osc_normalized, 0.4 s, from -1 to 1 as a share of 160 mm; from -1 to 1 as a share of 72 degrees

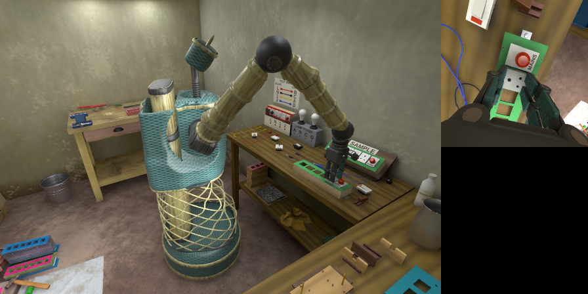R 668 -368 810, 0 -1 -100, -91 -41 0, 38. Base. Camera 87 -1261 1444, 5 89 -44, 100 -8 -4

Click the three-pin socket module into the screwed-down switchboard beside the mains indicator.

[-0.003, -0.005, 0.199, 0.000, 0.000, 0.000, 0.34, 0.001, 0.000, 0.001]
